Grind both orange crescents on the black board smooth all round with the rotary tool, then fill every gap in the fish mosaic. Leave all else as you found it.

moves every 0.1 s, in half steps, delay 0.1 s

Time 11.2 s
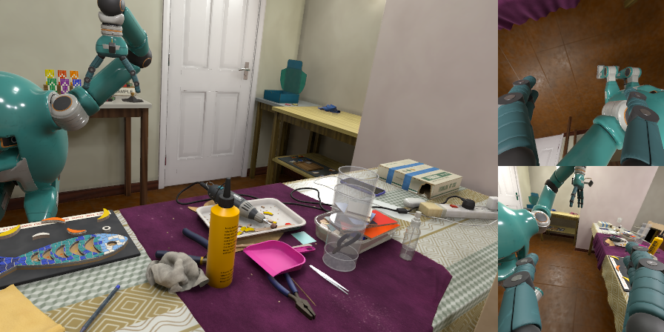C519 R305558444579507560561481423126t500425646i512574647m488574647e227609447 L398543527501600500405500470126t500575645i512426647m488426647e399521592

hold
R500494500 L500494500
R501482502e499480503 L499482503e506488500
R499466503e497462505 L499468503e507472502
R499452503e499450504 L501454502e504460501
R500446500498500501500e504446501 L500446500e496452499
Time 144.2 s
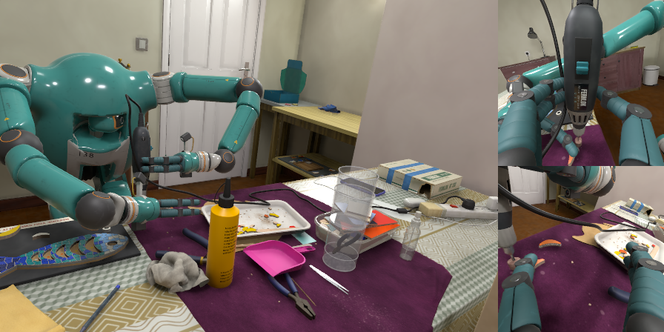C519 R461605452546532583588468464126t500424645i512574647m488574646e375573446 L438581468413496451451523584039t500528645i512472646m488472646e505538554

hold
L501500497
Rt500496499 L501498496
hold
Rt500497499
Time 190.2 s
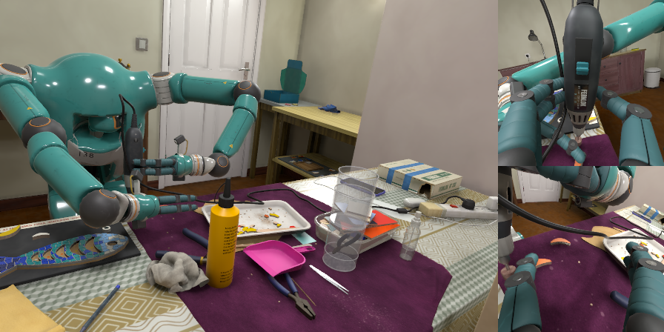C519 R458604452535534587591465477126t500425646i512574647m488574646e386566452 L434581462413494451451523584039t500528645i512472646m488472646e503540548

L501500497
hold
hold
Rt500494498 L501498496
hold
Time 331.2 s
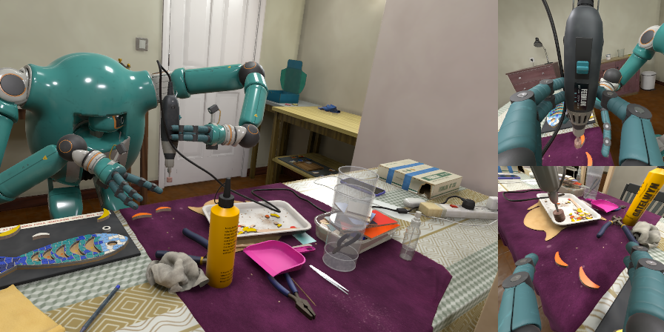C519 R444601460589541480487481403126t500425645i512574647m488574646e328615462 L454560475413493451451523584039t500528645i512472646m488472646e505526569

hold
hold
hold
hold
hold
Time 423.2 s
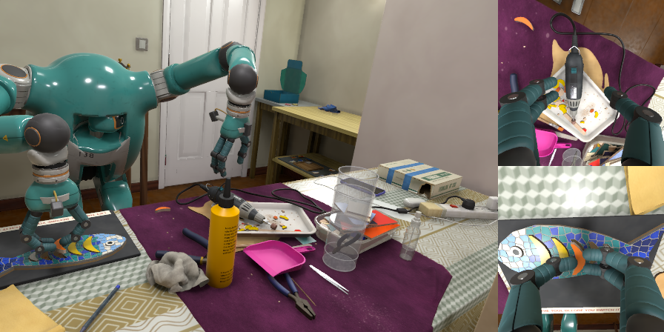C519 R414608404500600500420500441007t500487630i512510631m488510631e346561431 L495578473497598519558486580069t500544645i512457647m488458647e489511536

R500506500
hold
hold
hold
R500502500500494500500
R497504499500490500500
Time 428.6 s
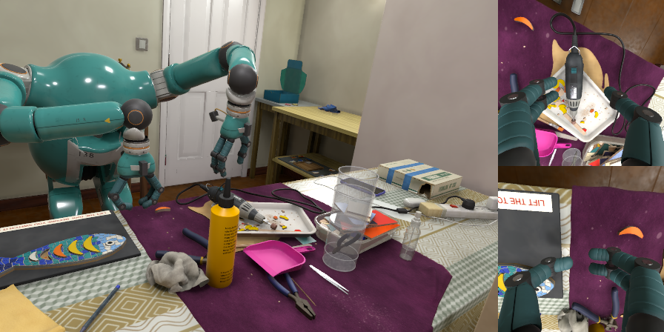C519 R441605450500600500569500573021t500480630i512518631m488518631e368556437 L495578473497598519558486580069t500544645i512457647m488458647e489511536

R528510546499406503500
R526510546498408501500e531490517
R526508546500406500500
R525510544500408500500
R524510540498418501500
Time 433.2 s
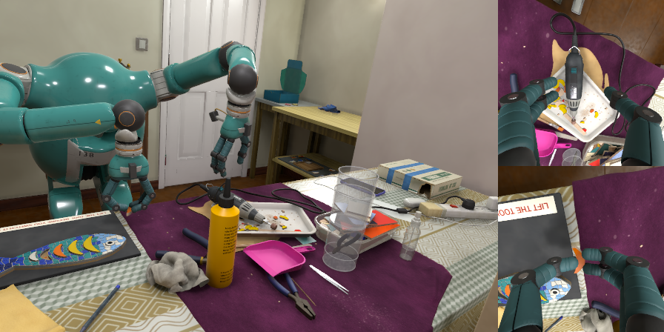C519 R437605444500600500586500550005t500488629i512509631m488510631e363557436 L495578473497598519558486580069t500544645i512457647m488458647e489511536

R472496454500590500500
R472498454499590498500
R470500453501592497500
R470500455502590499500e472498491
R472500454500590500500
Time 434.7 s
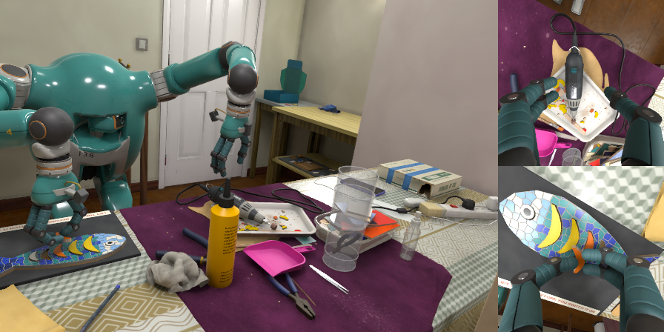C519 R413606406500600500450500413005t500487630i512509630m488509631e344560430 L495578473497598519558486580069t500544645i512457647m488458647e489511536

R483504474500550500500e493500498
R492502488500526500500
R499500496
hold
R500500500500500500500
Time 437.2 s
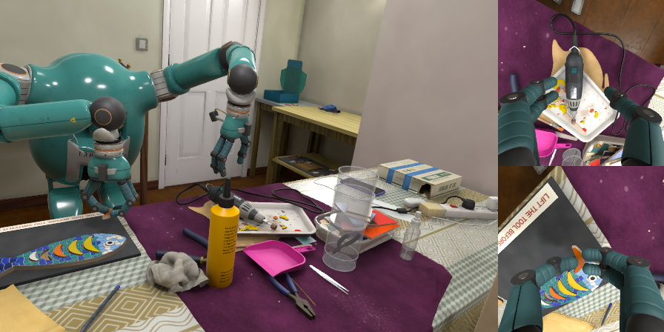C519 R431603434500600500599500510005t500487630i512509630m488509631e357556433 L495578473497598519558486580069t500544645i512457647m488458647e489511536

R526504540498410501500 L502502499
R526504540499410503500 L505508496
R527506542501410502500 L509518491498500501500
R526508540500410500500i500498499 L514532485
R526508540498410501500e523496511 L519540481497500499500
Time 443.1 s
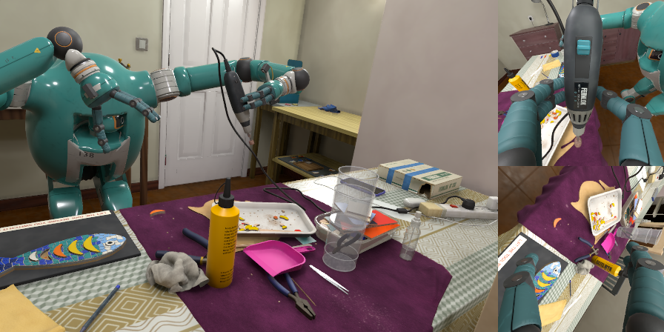C519 R433559455561580497579439495126t500425646i512575647m488574647e341550429 L497542510424534445449520583039t500528645i512471647m488472646e500524604

R482482491546550479500 L414494413492472532500
R482486491546548479500 L413500409491472530500
R485486492547548478500 L415506410492474528500
R485488492550546479500 L422522416493474523500e510486461
R482490491550544479500 L432540422493474517500e515490451
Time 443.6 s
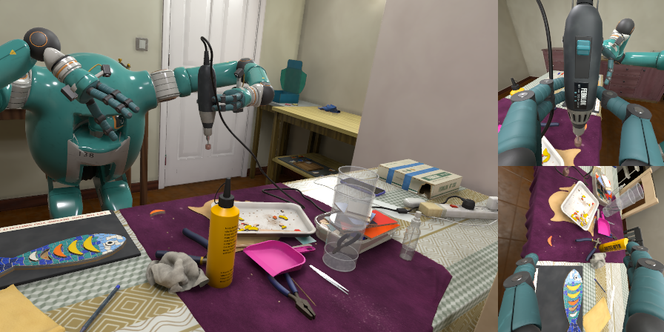C519 R429553452575567495546443432126t500425646i512575647m488574647e332556429 L473540485436505423424504564039t500528645i512471647m488472646e500524604

R484492491548538480500 L446560434496476508500
R485494494548534480500 L458580442499478503500
R485496494548534480500 L467574452500482500500
R485496492552536479500 L475566462501484497500
R487496494548532480500e474532511 L484540476499490498500
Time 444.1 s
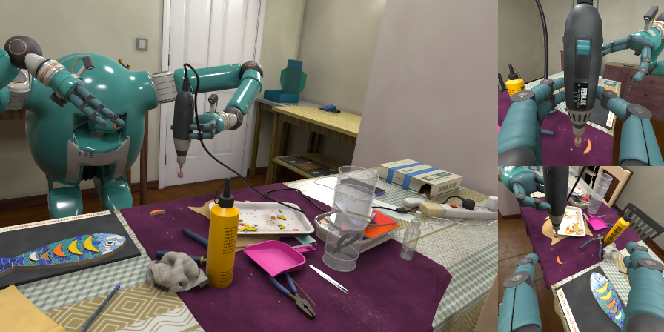C519 R425551450584554494508476403126t500425646i512575647m488574647e323565430 L462557469452500412412499548039t500528645i512471647m488472646e505526589

R490496495537524485500 L492516490
R503498503522514491500 L497500499
R525500513
R546498525502504499500
R561492530500506500500
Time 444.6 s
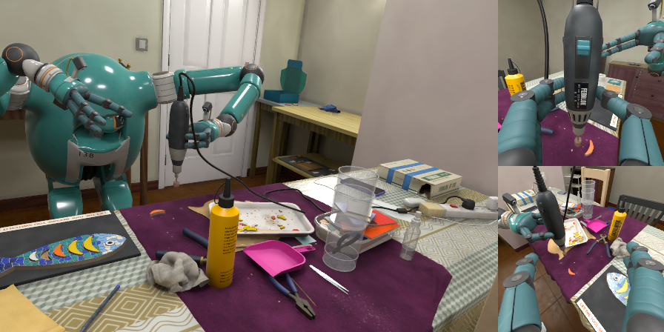C519 R427550451588547492491500400126t500425646i512575647m488574647e322571432 L460561467455500411411499545039t500528645i512471647m488472646e506528584

R559486533499512498500
R548478530499518498500
R537472528499524498500
R531468523499526496500
R528466522499528496500
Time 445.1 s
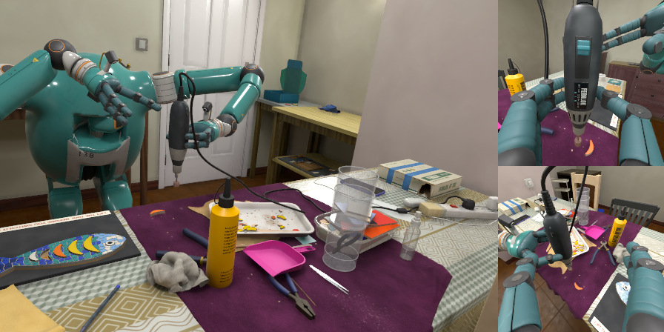C519 R441545458586546478476500403126t500425646i512575647m488574647e345565431 L460561467455500411411499545039t500528645i512471647m488472646e506528584

R528466522499530496500
R523470520499526496500
R518476515499520496500
R509486508499514498500
R503494503
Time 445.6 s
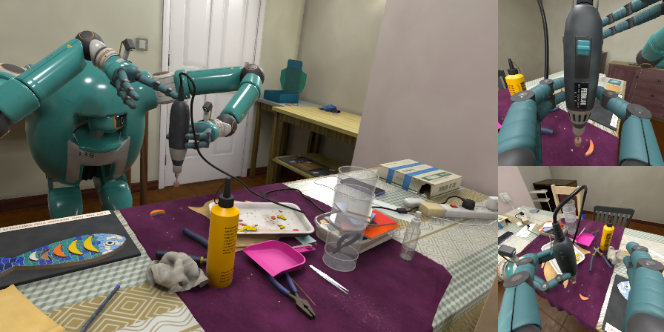C519 R447537462581542459454500411126t500425646i512574647m488574647e364554435 L460561467455500411411499545039t500528645i512471647m488472646e506528584

hold
hold
R505504496
R512508492
R519510487e495504497
R524512484
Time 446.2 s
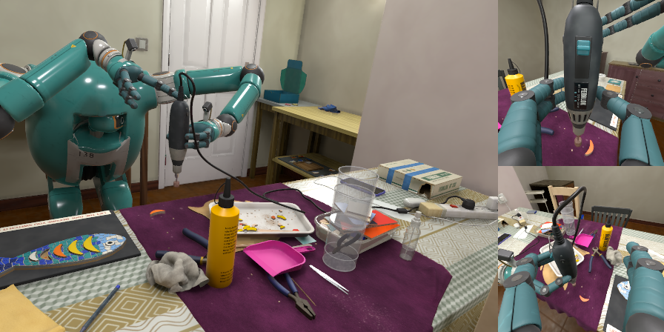C519 R448538461580542457453500412126t500425646i512574647m488574647e366554436 L460561467454500411411499546039t500528645i512471647m488472646e506528584

R526514483
R526516483
R520514483
R510512486
R504514492
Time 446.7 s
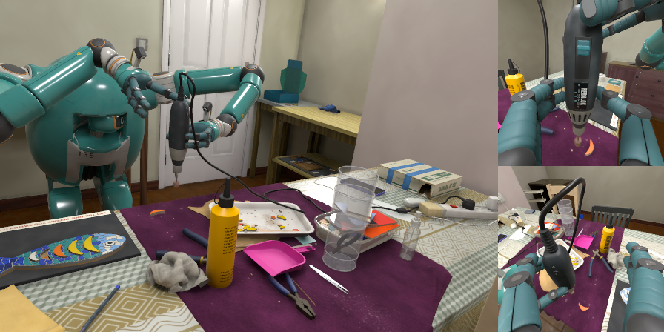C519 R455542457580542457453500412126t500425646i512574647m488574647e365556436 L460561467455500411411499545039t500528645i512471647m488472646e506528584

R501516496
R499516498
R498516501
R498520501
R500520500
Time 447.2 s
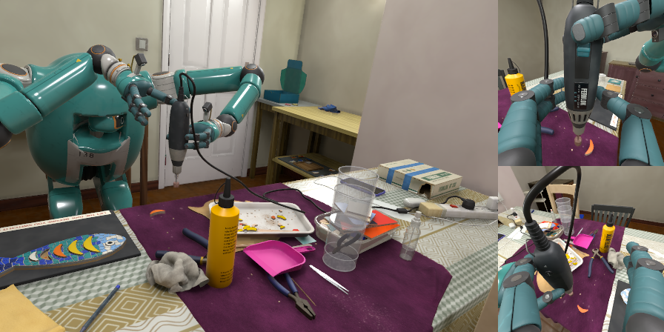C519 R455545456580542457453501412126t500424645i512574647m488574647e364560436 L460562467455500411411499545039t500528645i512471647m488472646e506528584

R500514500e493504498
R500512500
R500506500
R501502502t500502501
R502496506
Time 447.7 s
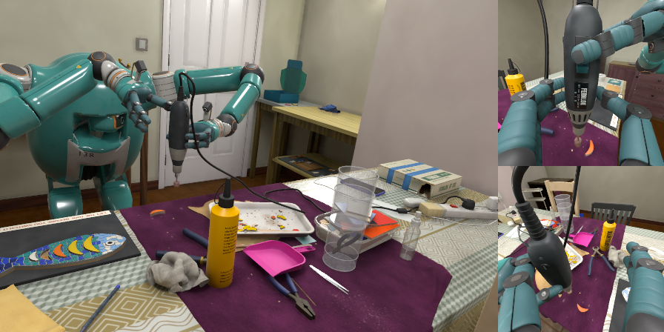C519 R455549456580542458453501412126t500424645i512574647m488574647e363561436 L460561467455500411411500545039t500528645i512471647m488472646e506528584

R501488510
R489482516t500501500
R476478523
R467476528t500499500
R466478526e504478499
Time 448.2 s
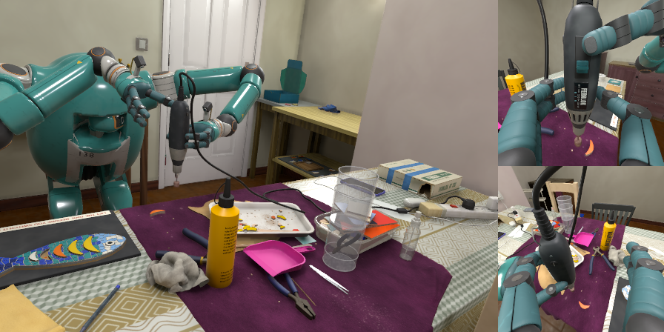C519 R453546459580542457453500412126t500426646i512574647m488574647e364559436 L460561467454500411411499546039t500528645i512471647m488472646e506528584

R478486516t500499500
hold
R500498500
hold
hold
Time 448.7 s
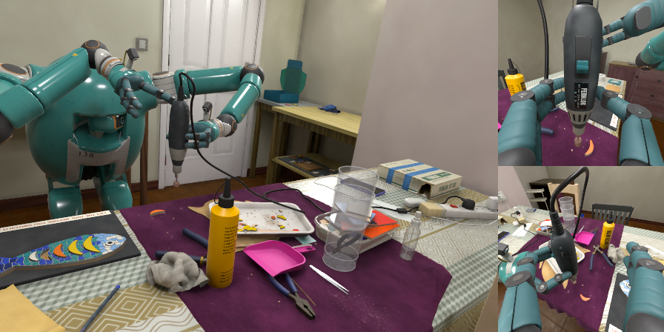C519 R449543462580542457453500412126t500425646i512574647m488574647e365557436 L460561467454500411411499546039t500528645i512471647m488472646e506528584

hold
hold
hold
hold
hold
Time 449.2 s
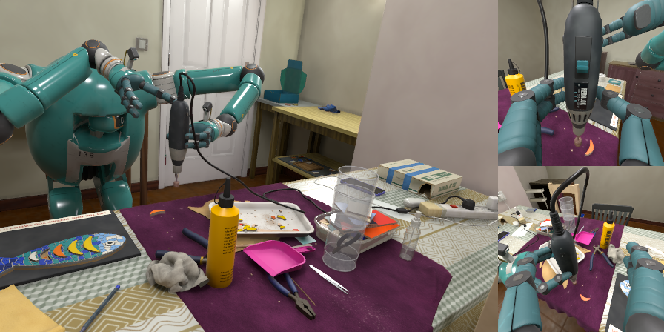C519 R449543462580542457453500412126t500425646i512574647m488574647e365557436 L460561467455500411411499545039t500528645i512471647m488472646e506528584

hold
hold
hold
hold
hold
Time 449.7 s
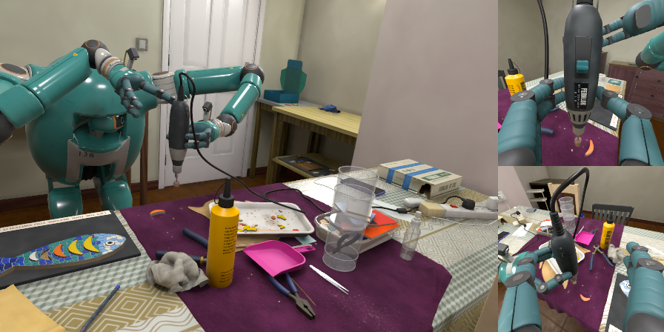C519 R449543462580542457453500412126t500425646i512574647m488574647e365557436 L460561467455500411411499545039t500528645i512471647m488472646e506528584

hold
hold
hold
hold
hold
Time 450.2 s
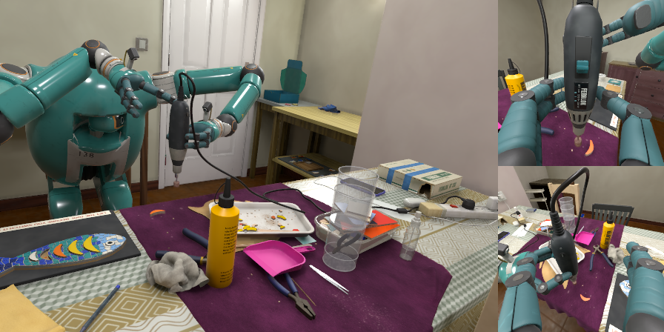C519 R449543462580542457453500412126t500425646i512574647m488574647e365557436 L460561467455500411411499545039t500528645i512471647m488472646e506528584

hold
hold
hold
hold
hold
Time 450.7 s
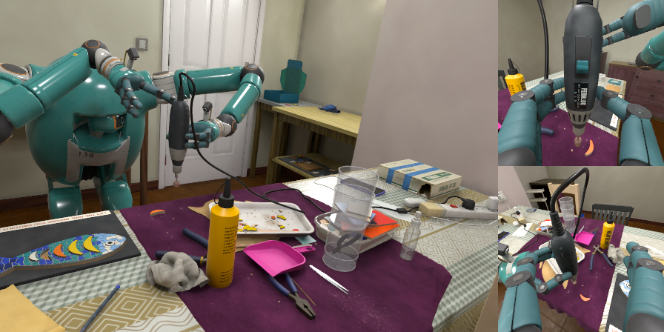C519 R449543462580542457453500412126t500425646i512574647m488574647e365557436 L460561467454500411411499546039t500528645i512471647m488472646e506528584

hold
hold
R487508492501486502500
R470520480501472504500
R456536468500460506500
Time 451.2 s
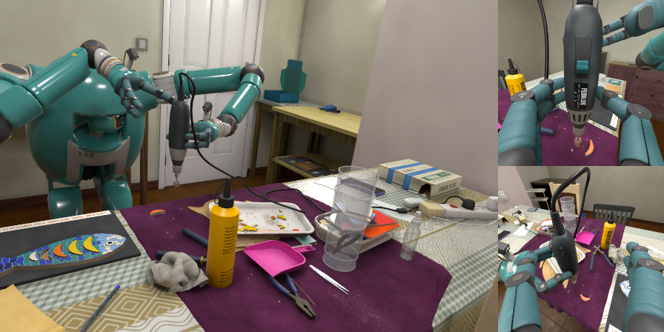C519 R448543462581543460456500410126t500425646i512574647m488574647e362558435 L460561467455500411411499545039t500528645i512471647m488472646e506528584

R450546464496456508500
R458564470491468505500
R473580477484488501500
R489596487477506499500e453558516
R497608491474518498500e478564524
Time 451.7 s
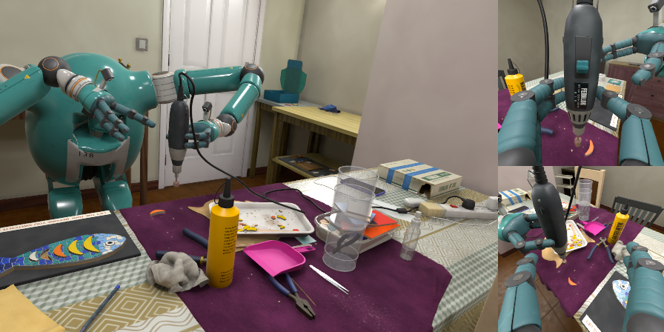C519 R437558455587545482483493402126t500425646i512574647m488574647e334572432 L460561467454500411411500546039t500528645i512471647m488472646e506528584

R502610493472524497500e496578533
R502608493472526497500e501584540 L500498500
R502598493476522497500e499576542 L500504494501508502500
R506592492478518499500e497566541 L499516485502516506500
R513576489485512499500e496546533 L496530476506526511500
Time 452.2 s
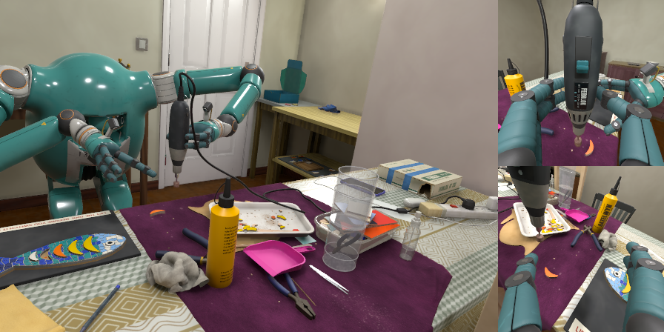C519 R437586452582536456465470411126t500425646i512574647m488574647e331592441 L460562467453500412412499547039t500528645i512471647m488472646e506528583

R517558488e497528522 L496538470509534514500
R515540489e497516511 L496542468511538513500
R512528492e498510507 L496544468511540513500
R505514496 L494540468509538516500
L494540470509536516500
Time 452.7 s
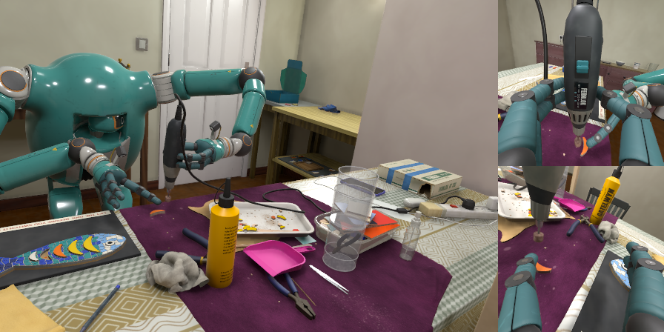C519 R441601449580533449460464415126t500425646i512574647m488574647e330600446 L459572459428500430431485571039t500528645i512471647m488472646e506530562

L496534474508530512500
L496522482504522507500
R500498500 L497508492501510504500
L499500498
hold
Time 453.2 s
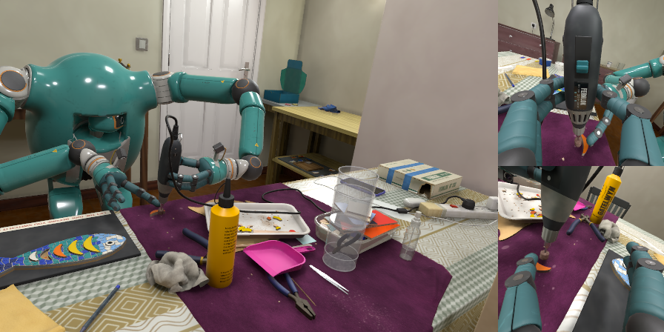C519 R441602449580533449460465415126t500425646i512574647m488574647e330600446 L458580454414496449451475584039t500528645i512471647m488472646e501538545

L500498500500500500500
hold
hold
hold
hold
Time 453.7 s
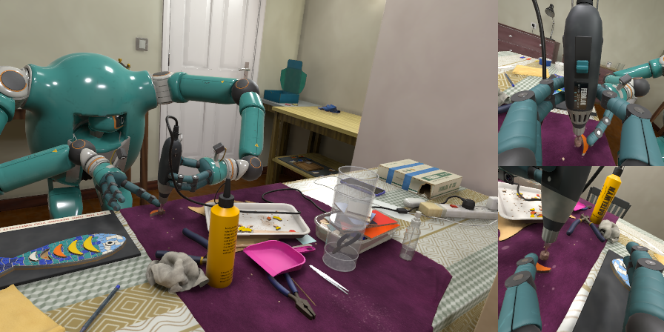C519 R441601449580533449460465415126t500425646i512574647m488574647e330600446 L458580454414496449451474584039t500528645i512471647m488472646e501538544

hold
hold
hold
hold
hold
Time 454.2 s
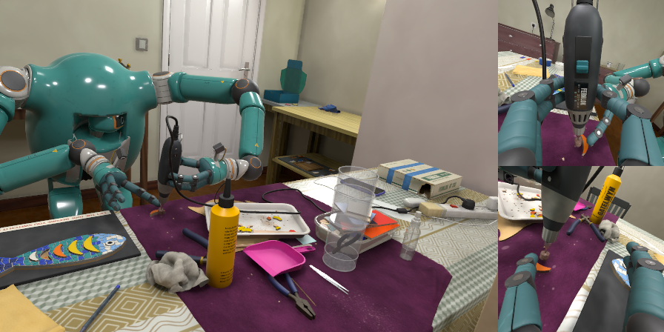C519 R441601449580533449460465415126t500425646i512574647m488574647e330600446 L458580454414496449451474584039t500528645i512471647m488472646e501538545

hold
hold
hold
hold
hold
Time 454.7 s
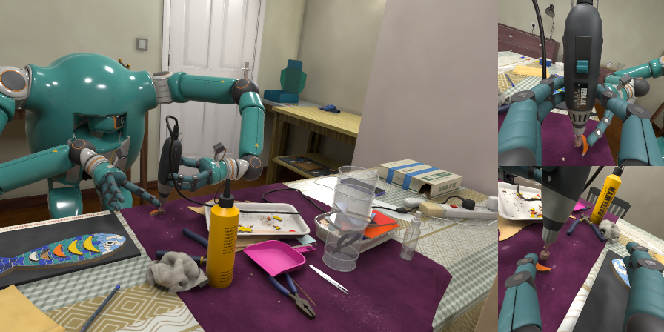C519 R441601449580533449460465415126t500425646i512574647m488574647e330600446 L458580454414496449451474584039t500528645i512471647m488472646e501538545

hold
hold
hold
hold
hold
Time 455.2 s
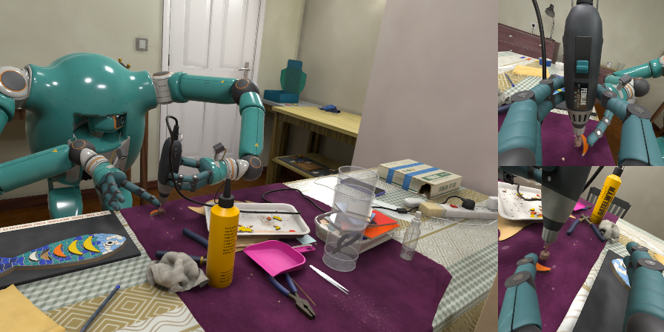C519 R441601449580533449460465415126t500425646i512574647m488574647e330600446 L458580454414496449451474584039t500528645i512471647m488472646e501538545

hold
hold
hold
hold
hold
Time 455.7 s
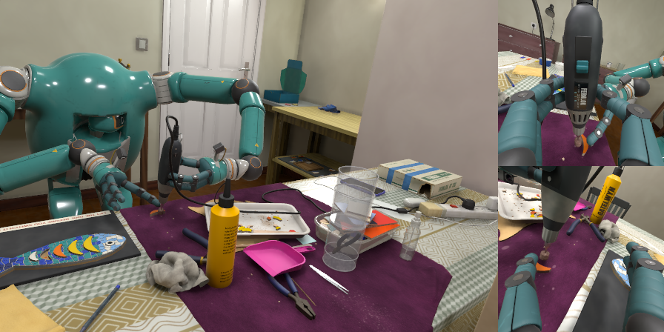C519 R441601449580533449460465415126t500425646i512574647m488574647e330600446 L458580454414496449451474584039t500528645i512471647m488472646e501538545

hold
hold
hold
hold
hold
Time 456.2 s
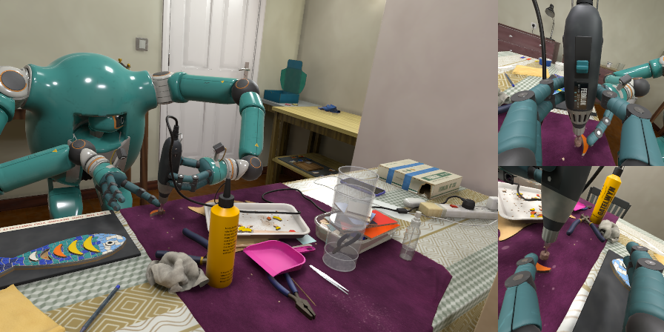C519 R441601449580533449460465415126t500425646i512574647m488574647e330600446 L458580454414496449451474584039t500528645i512471647m488472646e501538545

hold
hold
hold
hold
hold
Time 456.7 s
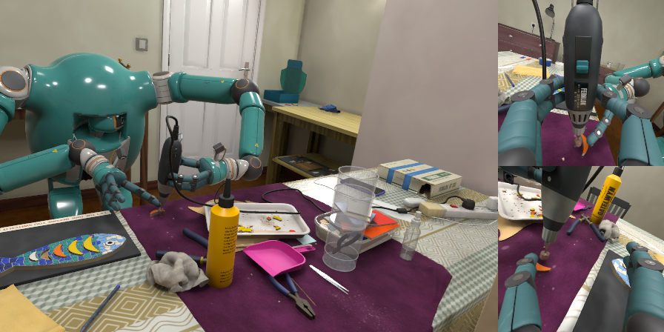C519 R441601449580533449460465415126t500425646i512574647m488574647e330600446 L458580454414496449451474584039t500528645i512471647m488472646e501538545

hold
hold
hold
hold
R500504500
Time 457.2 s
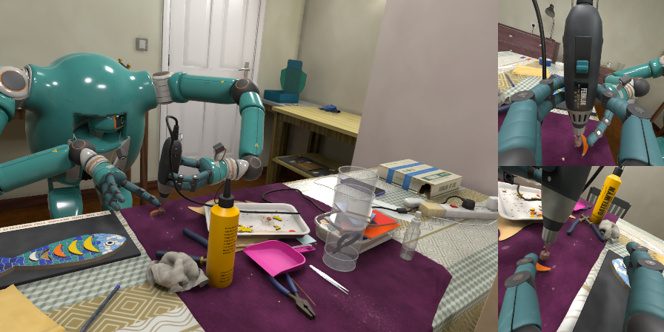C519 R441601449580533449460465415126t500425646i512574647m488574647e330600446 L458580454414496449451474584039t500528645i512471647m488472646e501538545

R501508497
R501514497
R499516498
R497516499
R497518497
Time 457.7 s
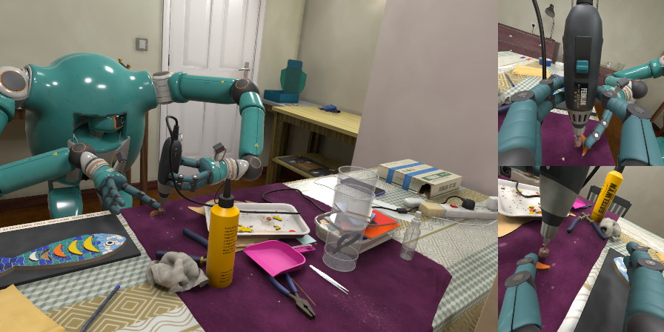C519 R441604449580532449460465415126t500425646i512574647m488574647e329601447 L458580454414496449451474584039t500528645i512471647m488472646e501538545

R495522497
R494526496t500499499 L499498498
R494528496
R494530496e497500499
Rt500496498
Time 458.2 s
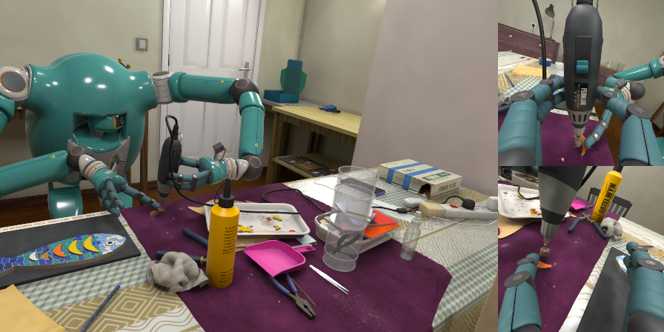C519 R441605449581531450459468414126t500427646i512574647m488574647e327602449 L458580454414496449451474584039t500528645i512471647m488472646e501538544

hold
Rt500494498
Rt500494498
hold
Rt500493497
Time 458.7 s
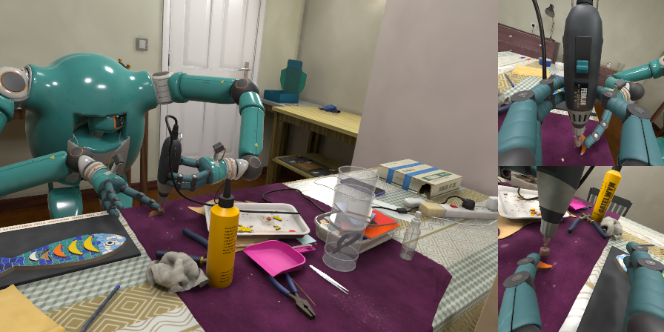C519 R441605449581530450459470414126t500428647i512574647m488574647e327602448 L458580454414496449451474584039t500528645i512471647m488472646e501538544

hold
Rt500492497
Rt500492497
Rt500492496
Rt500492496
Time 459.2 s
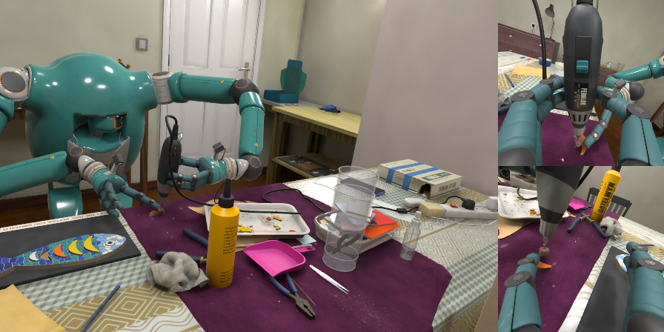C519 R441605448581530450459470414126t500427647i512574647m488574647e327602448 L458580454414496449451474584039t500528645i512471647m488472646e501538544

Rt500491496
Rt500491496
hold
hold
hold
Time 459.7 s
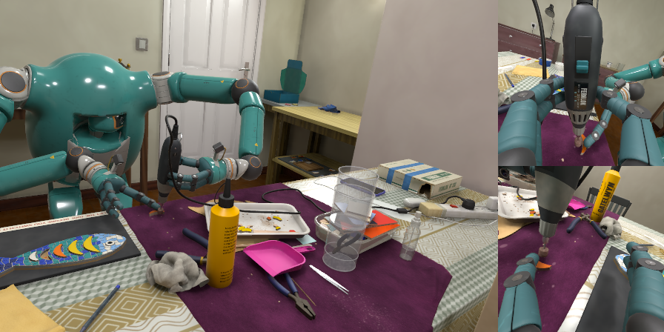C519 R441605448581530450459470414126t500426646i512574647m488574647e327602448 L458580454414496449451474584039t500528645i512471647m488472646e501538544

hold
Rt500491496
hold
Rt500490495
hold
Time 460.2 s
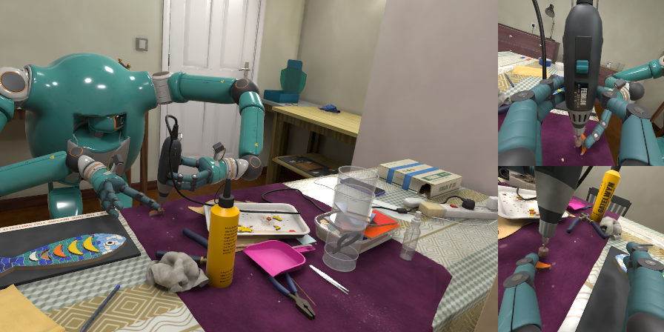C519 R441605448581530450459470414126t500424645i512574647m488574647e327602448 L458580454414496449451474584039t500528645i512471647m488472646e501538544

R499522496t500495497
Rt500502501
Rt500504502
Rt500506503
Rt500507504
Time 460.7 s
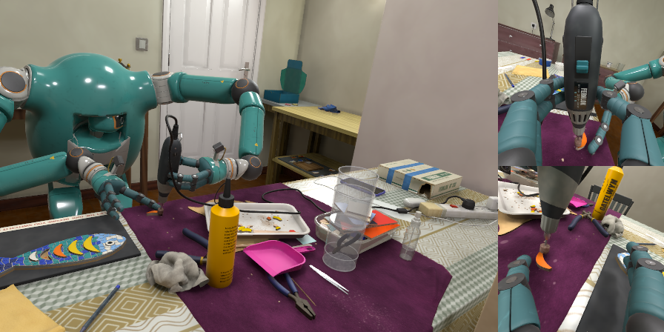C519 R440606449581532451460469414126t500417641i512574647m488574647e327602448 L458580454414496449451474584039t500528645i512471647m488472646e501538545

Rt500508504
Rt500509505
Rt500510505
Rt500511505
Rt500510504
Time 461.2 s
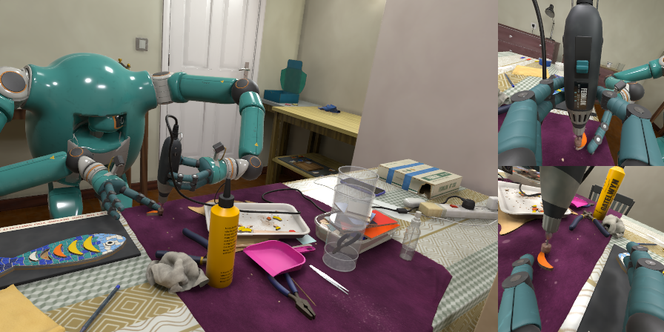C519 R441606449581532451461469414126t500420644i512574647m488574647e327602448 L458580454414496449451475584039t500528645i512471647m488472646e501538545

Rt500509503
Rt500508502
hold
hold
Rt500504501
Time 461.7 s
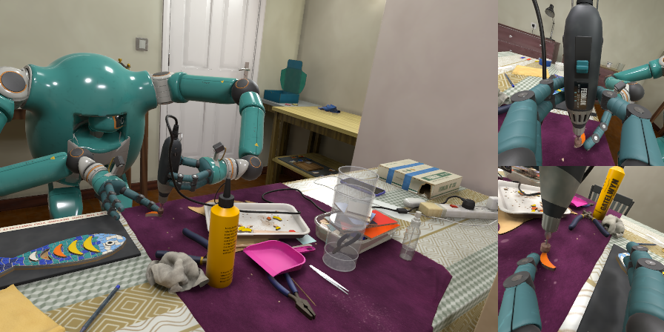C519 R441607449581532451460468414126t500428646i512574647m488574647e327602448 L458580454414496449451474584039t500528645i512471647m488472646e501538545

Rt500503501
Rt500502501
hold
Rt500501501
hold
